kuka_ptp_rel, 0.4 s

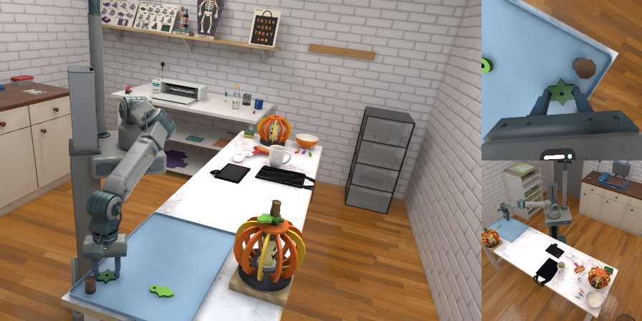R joints 84 79 -52 59 -121 -64 -31, -122 -647 16, -1 -2 -100, -98 19 0, 45. Torso joints 567. Base. Camera -175 -1504 738, 42 82 -38, 91 -41 11

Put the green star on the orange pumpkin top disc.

PTP_REL {A1 -4.06, A2 -5.99, A3 -0.31, A4 9.35, A5 0.86, A6 2.51, A7 -4.07}
GRIP(35.7)
